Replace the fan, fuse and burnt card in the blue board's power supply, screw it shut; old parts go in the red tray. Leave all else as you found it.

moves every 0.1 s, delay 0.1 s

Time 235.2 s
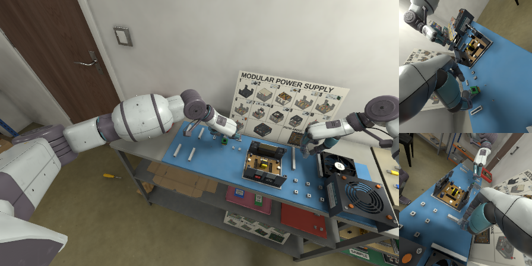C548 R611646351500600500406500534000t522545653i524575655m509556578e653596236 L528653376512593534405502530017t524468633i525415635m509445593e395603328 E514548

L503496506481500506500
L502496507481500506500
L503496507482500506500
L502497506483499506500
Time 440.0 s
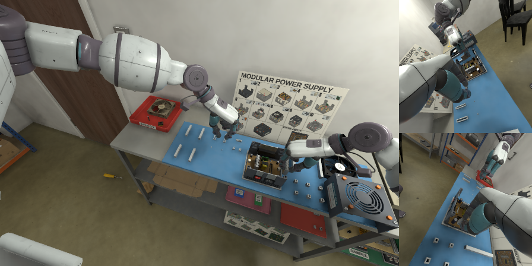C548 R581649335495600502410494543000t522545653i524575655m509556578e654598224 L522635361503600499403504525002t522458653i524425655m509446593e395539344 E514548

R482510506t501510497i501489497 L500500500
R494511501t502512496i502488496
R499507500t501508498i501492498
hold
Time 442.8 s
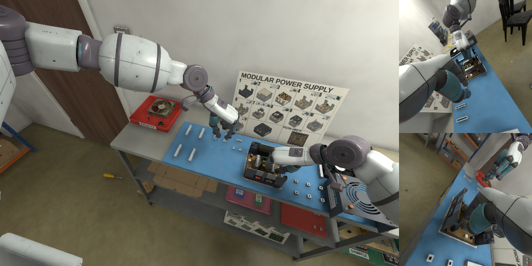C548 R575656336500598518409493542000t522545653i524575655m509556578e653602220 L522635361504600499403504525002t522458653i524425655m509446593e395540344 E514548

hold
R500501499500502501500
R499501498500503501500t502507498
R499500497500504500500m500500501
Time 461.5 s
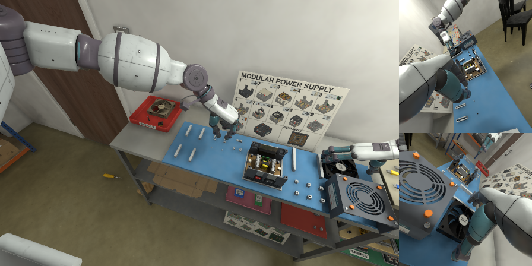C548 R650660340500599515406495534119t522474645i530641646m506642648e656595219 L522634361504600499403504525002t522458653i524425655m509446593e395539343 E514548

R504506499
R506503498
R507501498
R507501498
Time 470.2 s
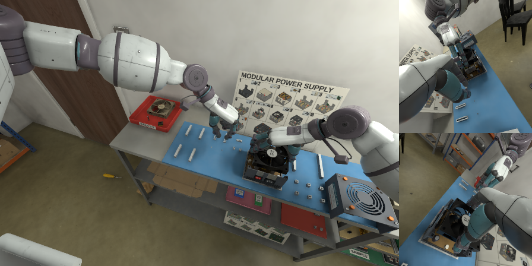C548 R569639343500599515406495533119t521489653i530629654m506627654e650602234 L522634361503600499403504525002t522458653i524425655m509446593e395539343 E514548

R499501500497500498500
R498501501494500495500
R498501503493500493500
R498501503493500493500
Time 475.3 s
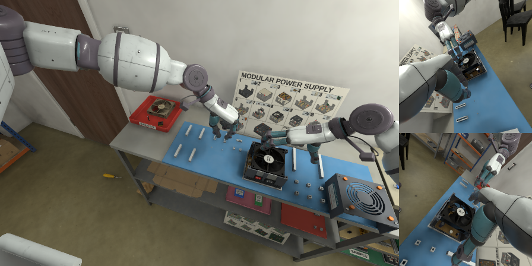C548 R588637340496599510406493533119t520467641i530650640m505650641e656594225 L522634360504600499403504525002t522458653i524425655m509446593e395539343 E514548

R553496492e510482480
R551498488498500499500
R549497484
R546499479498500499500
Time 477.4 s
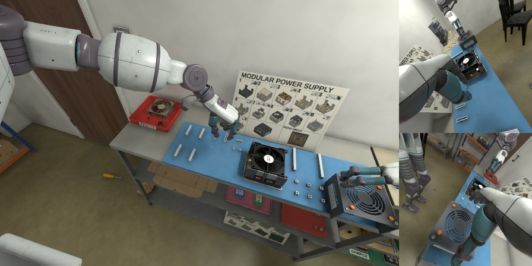C548 R639638304500600501406500534119t521464639i530651639m505651640e665562191 L522634361504600499403504525038t521479656i524400658m507441621e395539343 E514548

Lt501534496i506470496m499438534
Lt500520496m501459509
Lm501480500
hold
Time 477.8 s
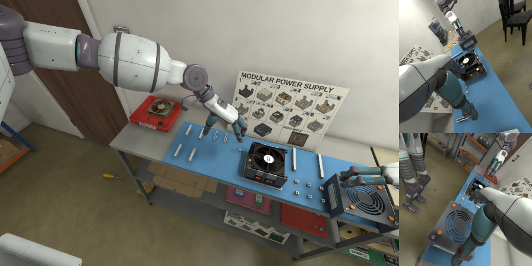C548 R639638304500600501406500534119t521464639i530651639m505651640e665562191 L522634361504600499403504525119t521513652i530372654m506376655e395539343 E514548

hold
hold
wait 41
R501510500 Lt500492502i500503501m500503500
R501519500499499500500 Lt500489502i500507501m500506500
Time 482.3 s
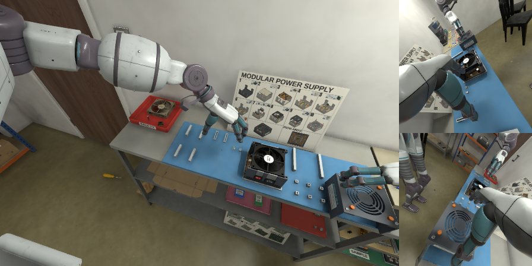C548 R640639304500600501406500534119t521464639i530651639m505651640e665562191 L522634361504600499403504525119t521512652i530372654m506371655e395539343 E514548

R501527500 Lt500487501i500510500m500509500
R501526501e499510505 Lt500488500i500508499m500510500
R501523500 Lt500490499i500504498m500511500
R500517500501500499500t500502501i500497502m500499501 Lt500491500i500504499m500511500
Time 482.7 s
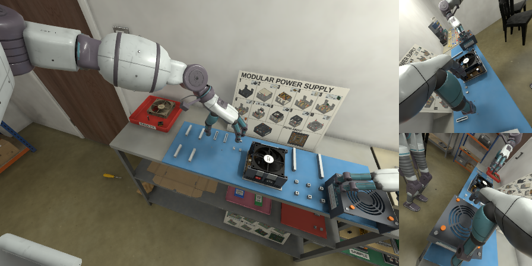C548 R640650304500600500405500533119t521464639i530651639m505651640e664567193 L522634361503600499403504525091t521495653i530384655m506383654e395539343 E514548

R499511500t500506503i500494505m500495504 Lt500491500i500507500m500511500
R499505500t500509506i500491507m500492507 Lt500490500i500510500m499510500
R499502500t500511507i500490508m500490508 Lt500491500i500511500m499511500
R499503500t500503503i500500499m500489507 Lt500497500i500511500m500505500
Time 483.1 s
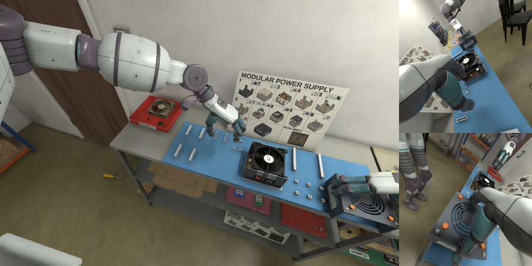C548 R640653304500600500405500533119t521470643i530646644m505645646e664568193 L522634361504600499403504525071t521485653i530393654m506395655e395539344 E514548

Rt500498498i500493502m500499499 Lt500498500i500505500m500505500
Rt501507502i500487504m500497498 Lt500503500i501500500m500501500
Rt501519507i499482507m500494499 Lt500496500i500503500m500503500
Rt501522509i499481507m500492502 Lt499500500i500502500
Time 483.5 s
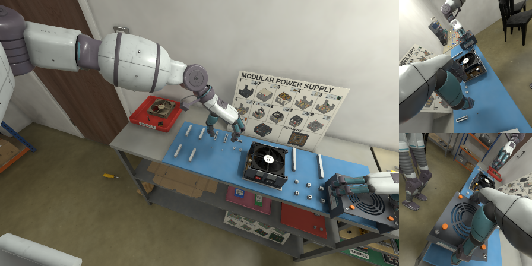C548 R639653304500600500405500533119t521471643i530642645m505642646e664569193 L522634361504600499403504525063t521484653i530399654m506400655e395539343 E514548

Rt500522508i499479508m500490504 Lt500499500m500501500
Rt501523508 Lt501492499i500505499m500504499
Rt501523507 Lt500499500i500501500m500501500
hold
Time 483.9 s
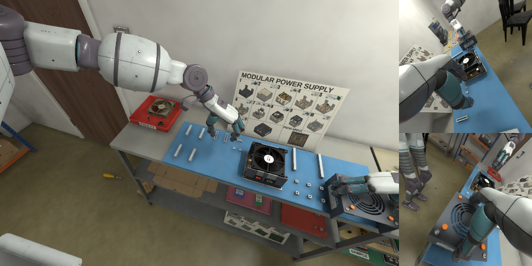C548 R639653304499600501405499532119t521474645i530642646m505641648e664569193 L522634361504600499403504525053t522478653i530404654m506404654e395539344 E514548

hold
hold
hold
R502494500 L488495501
R502485500 L475489502
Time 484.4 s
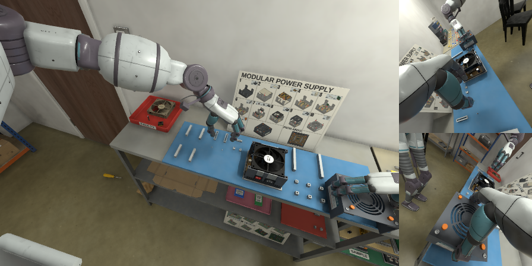C548 R639653304499600501405499532119t521474645i530642646m505640648e664568193 L522634361504600499403504525057t521481653i530403654m506403655e394539343 E514548

R501469500 L461482503e464495480
R497458500500500500500 L454479502e461493476
R492454504 L453479503e461495475
R486460509 L458483503e467498477
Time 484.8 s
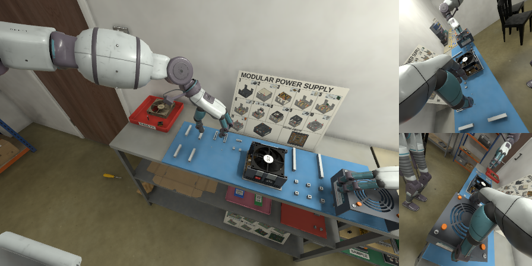C548 R640643305500600501405500533119t522474645i530641647m505640648e665564192 L508628362504600500403504525057t521481653i530403654m506403655e382538336 E514548

R476470518t499522507 L469488503e475499482
R466479526 L479490503e484498487
R458488529 L489496501
R455490530
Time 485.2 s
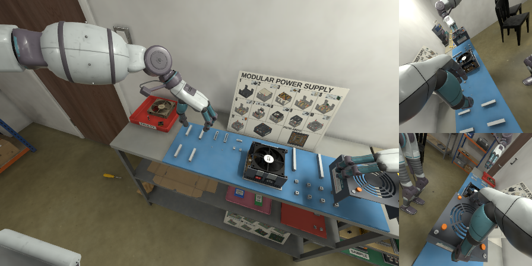C548 R630630311500600501406499533119t522474645i530641647m505640648e665567197 L495622363504600500403504525057t521481653i530403654m506403655e371537329 E514548

R453492529
R451494528
R451495526
R450497524
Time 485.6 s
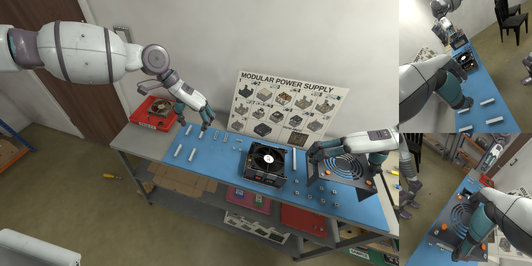C548 R609626325500600500405500533119t521474645i530641647m505640648e661583215 L494621363504600499403504525057t521481653i530403654m506403655e370537328 E514548

R449499523e489522536
R448500523
R449499523
R450499522
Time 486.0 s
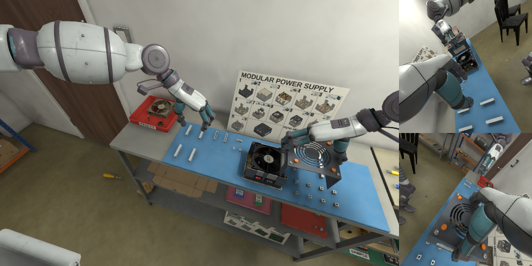C548 R588626334500600500405500533119t521474645i530641647m505640648e655592231 L494621363503600499403503525057t521481653i530403654m506403655e370537328 E514548

R454500520
R460501517
R474505511
R487509505
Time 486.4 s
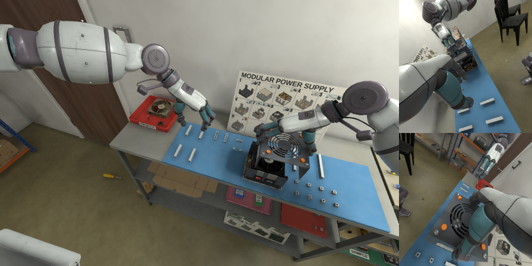C548 R571627342500600500405500533119t521474645i530641647m505640648e649599244 L494621363503600499403504525057t521481653i530403654m506403655e370537328 E514548

R497508501
Rt499523507i500479507m501492501
hold
hold
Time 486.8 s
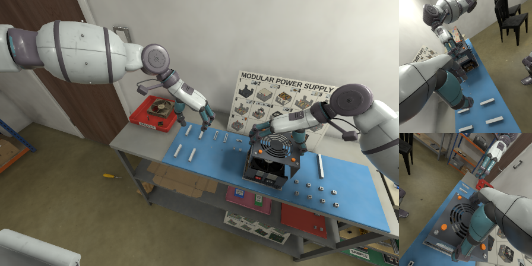C548 R569629343499600500405499533119t521474645i531641647m506640648e648600244 L494621363504600499403504525057t521481653i530403654m506403655e370537328 E514548

hold
hold
L500500500
R499500500
R498501501499501500500
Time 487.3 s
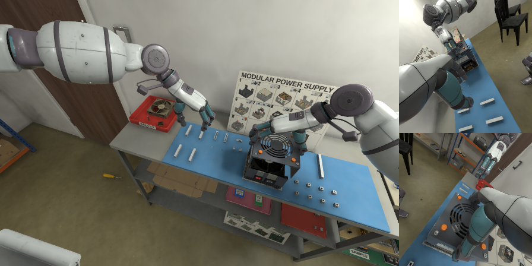C548 R569629343499600500405499533119t521474645i531641647m506640648e648600244 L494621363504600499403504525057t521481653i530403654m506403655e370537328 E514548

R496502501497501499500
R495502502496500498500
R495502502496500499500
R497504502t501523507i498479506
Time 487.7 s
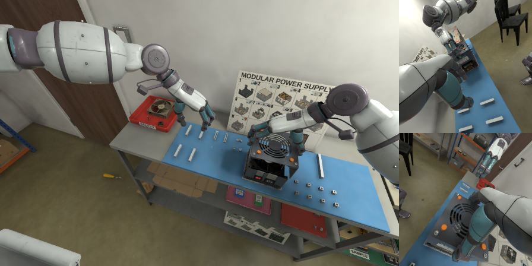C548 R567630344500600497406501533119t520474645i531641647m506640648e647600246 L494621363503600499403504525057t521481653i530403654m506403655e370537328 E514548

R500506500
R502504499
R503501499
R502499499
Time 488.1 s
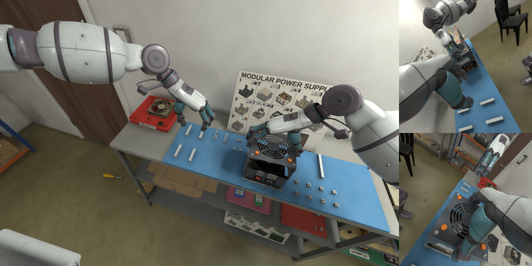C548 R567632344500600495406502533119t521474645i531641647m506640648e646601247 L494621363504600499403504525057t521481653i530403654m506403655e370537328 E514548

R502500499
R502501499501500501500
R503502499501500503500
R503503499501500503500
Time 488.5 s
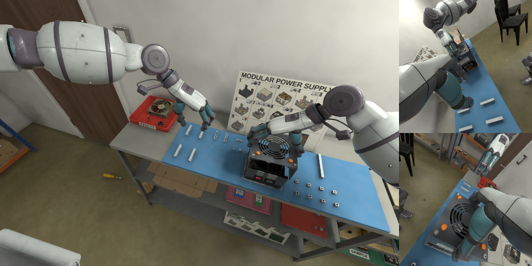C548 R568633343499600496406501533119t521474645i531641647m506640648e647601245 L494621363504600499403504525057t521481653i530403654m506403655e370537328 E514548

R502503499501500503500
R501504500
R500505500
R499504500
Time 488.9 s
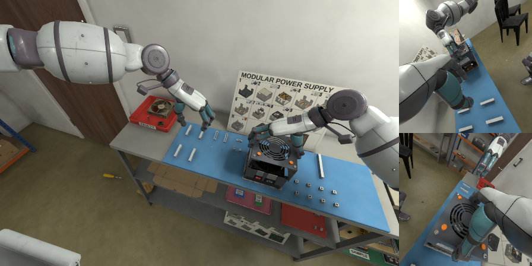C548 R569635344496600497406497533119t521474645i531641647m506640648e647603243 L494621363504600499403504525057t521481653i530403654m506403655e370537328 E514548

Rt501524507
hold
hold
hold
R500510500
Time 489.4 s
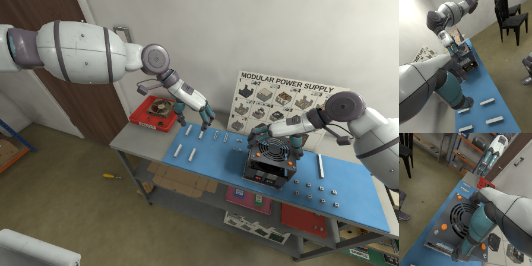C548 R568636343496600497406497533119t522474645i531641647m506640648e647603243 L494621363504600499403504525057t521481653i530403654m506403655e370537328 E514548

R500520500e499504496
R500526499
R501521500501500500500
R500517500
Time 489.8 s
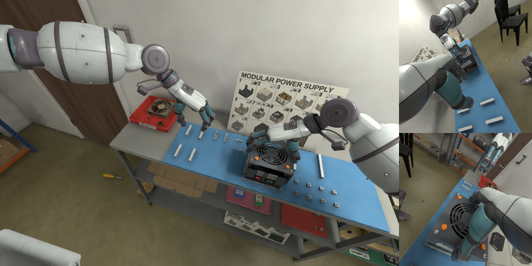C548 R569644343496600497406498533119t522474645i531641647m506640648e646605241 L494621363504600499403504525057t521481653i530403654m506403655e370537328 E514548

R500512500
R500508500
R500507500
R500507500
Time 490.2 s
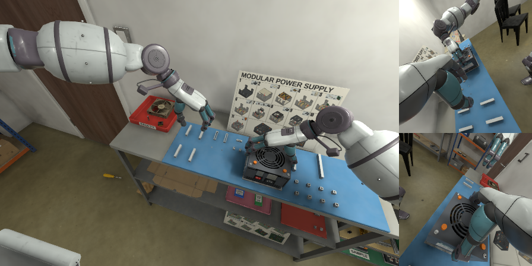C548 R569649343496600497406497533119t522474645i531641647m506640648e645607241 L494621363504600499403504525057t521481653i530403654m506403655e370537328 E514548

R500507500
hold
R500501500
hold
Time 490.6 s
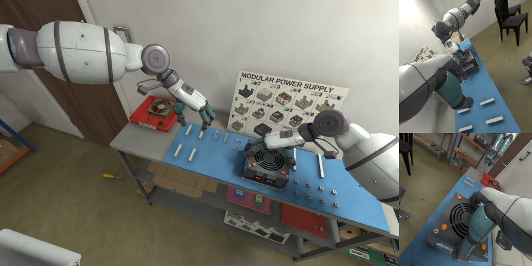C548 R569651344496600497406497533119t522474645i531641647m506640648e645608240 L494621363504600499403504525057t521481653i530403654m506403655e370537328 E514548

hold
R500500500t502520507i499485505m500494501
Rt499506502i500495502m500498500
Rt500499500i500501500m500501500
Rt497500500
Rt500499499i500499500m500500499
Rt500499499i500499500m500500499
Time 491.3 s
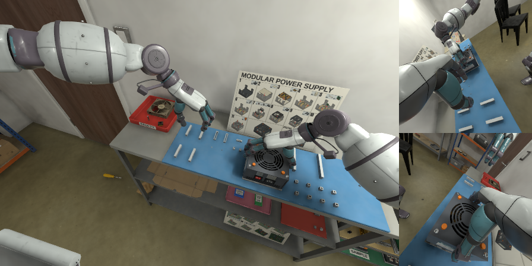C548 R569651344497600497406498533119t521473644i531645645m506642647e645608240 L494621363504600499403504525057t521481653i530403654m506403655e370537328 E514548

Rt503496498i500501498m500502497
Rt499494497i499504496m500506495
Rt497495496i499505495m500507495
Rt495496496i499503497m500504497
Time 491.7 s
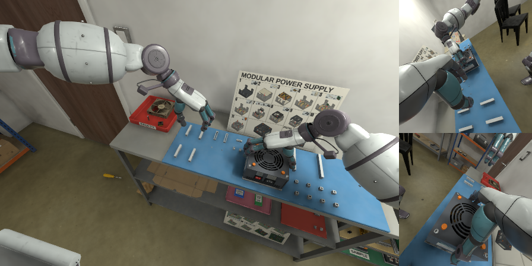C548 R569651344496600497406497533119t522467641i530648641m506648642e645608240 L494621363504600499403504525057t521481653i530403654m506403655e370537328 E514548

Rt499498498m500502499
Rt502498499i500501500
Rt503499500i500502499m500502499
hold
hold
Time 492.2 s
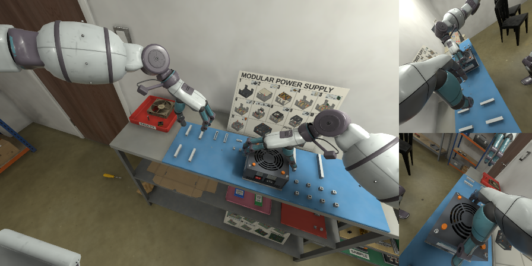C548 R569651344496600497406497533119t521464639i530651639m506651641e645608240 L494621363504600499403504525057t521481653i530403654m506403655e370537328 E514548

hold
R500498500t500501501
R500486500
R501471499
R504457496
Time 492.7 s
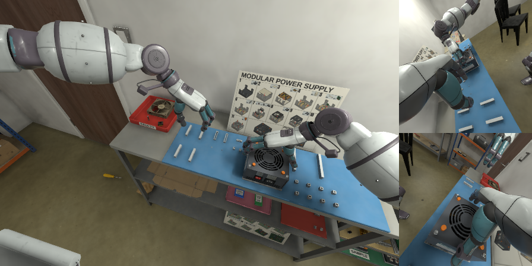C548 R569646343496600497406497533119t521464639i530651639m506651641e646606241 L494621363504600499403504525057t521481653i530403654m506403655e370537328 E514548

R508452491
R518454482
R527461473
R533466467e524469465
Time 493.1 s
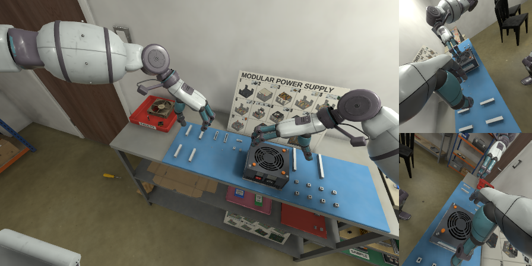C548 R575627337496600498406497533119t521464639i530651639m506651641e652597235 L494621363504600499403504525057t521481653i530403654m506403655e370537328 E514548

R535467466
R534469468
R529473471499500500500
R522479477
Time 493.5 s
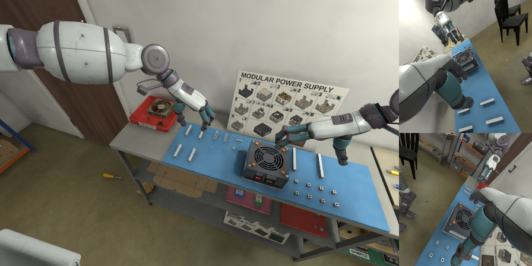C548 R588614324496600498406497533119t521464639i530651639m506651641e660584220 L494621363504600499403504525057t521481653i530403654m506403655e370537328 E514548

R516485484
R509492492
hold
hold
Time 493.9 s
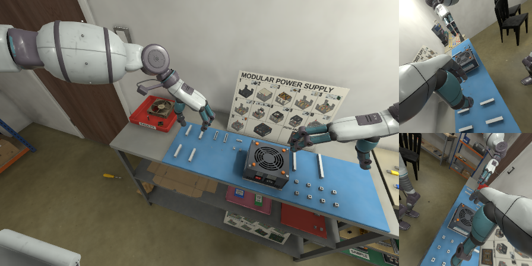C548 R592610319496600498406497534119t521464639i530651639m506651641e662579215 L494621363504600499403504525057t521481653i530403654m506403655e370537328 E514548

hold
E502501
E519508
E549520
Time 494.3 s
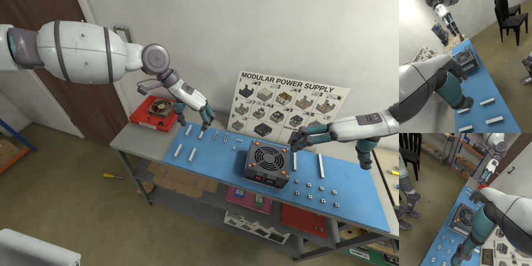C549 R593610318496600497406497535119t521464639i530651639m506651641e662579213 L495621363504600499404504526057t521481653i530403654m506403655e371537330 E515549

E580533
E599541
E595540
E570529
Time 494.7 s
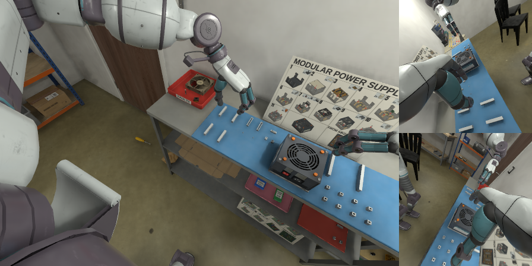C557 R618607281496600499424497565119t521464639i530651639m506651641e646576159 L541618357503600498418504558057t521481653i530403654m506403655e413534368 E535557

hold
hold
hold
hold
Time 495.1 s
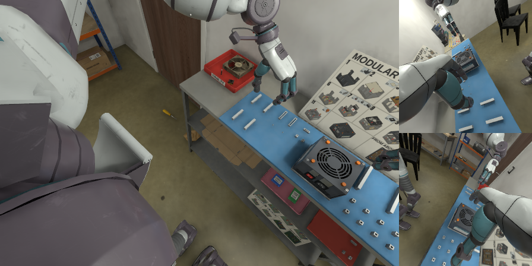C560 R623606265495600500433497574119t521464639i530651639m506651641e635575140 L558617351503600498427504568057t521481653i530403654m506403655e432533379 E543560

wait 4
B500502500
B500503500
B500505499
B500507499
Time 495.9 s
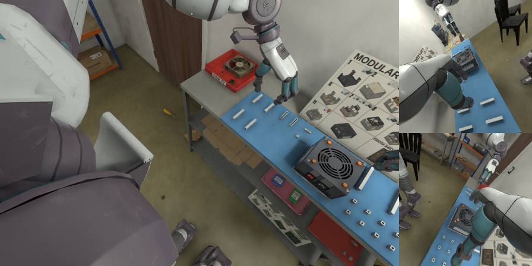C560 R623606265495600500433497575119t521464639i530651639m506651641e635575140 L558617351503600498427504568057t521481653i530403654m506403655e432533380 E543560

B500509499
B500510499
B501511499
B501513499
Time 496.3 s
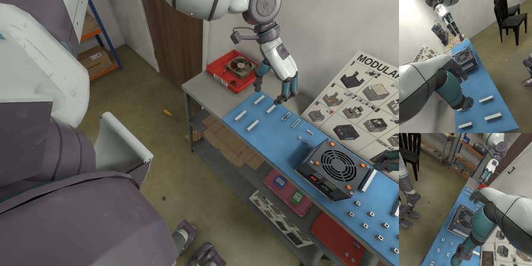C560 R623606265495600500433497575119t521464639i530651639m506651641e635575140 L558617351503600498427504568057t521481653i530403654m506403655e432533380 E543560

B500515498
B500516498
B500517498
B501519498
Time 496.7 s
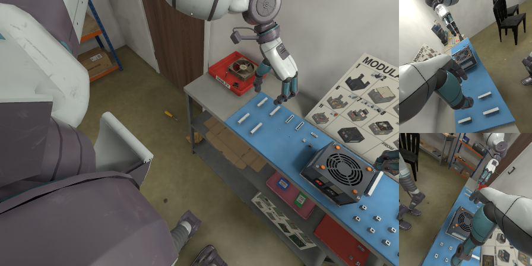C560 R623606265495600500433497575119t521464639i530651639m506651641e634575141 L558617351503600498427504568057t521481653i530403654m506403655e432533380 E543560

B501521498
B501522498
B500523498
B500525497
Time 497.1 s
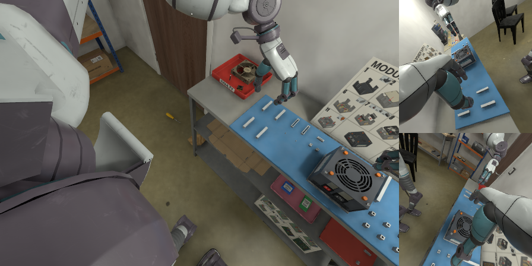C560 R623606265495600500433497575119t521464639i530651639m506651641e634575141 L558617351503600498427504568057t521481653i530403654m506403655e432533380 E543560

B500526497
B501528497
B501529497
B501530496
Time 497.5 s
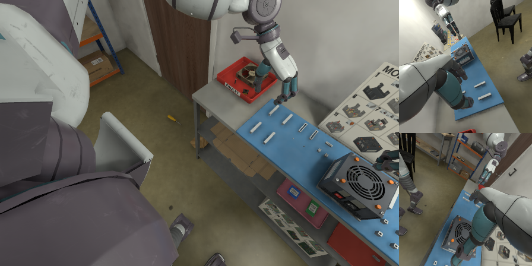C560 R623606265495600500433497575119t521464639i530651639m506651641e635575140 L558617351503600498427504568057t521481653i530403654m506403655e433533380 E543560

B501531496
B501532497
B500533497
B500534496
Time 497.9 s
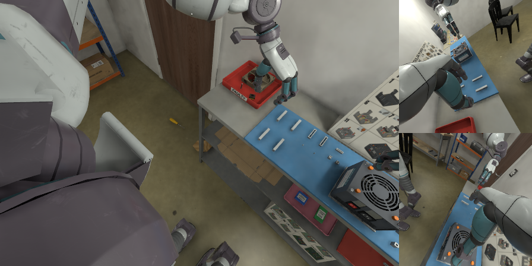C560 R623606265495600500433497575119t521464639i530651639m506651641e633575141 L558617351503600498427504568057t521481653i530403654m506403655e431533380 E543560

B501536496
B501537496
B501538496
B501538496
